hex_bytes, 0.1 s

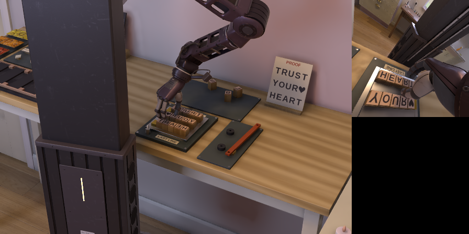R -22 969 1551, -1 100 0, -78 -1 -62, 35, tips 12 17 105, 20 65 106, 5 65 105, -9 34 55, -18 32 50. Base. Camera 1858, 0 53 85, 100 1 0

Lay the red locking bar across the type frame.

8B577A7FF7FC7FD932A388008008008007F3800800800800800800800800800800800800800
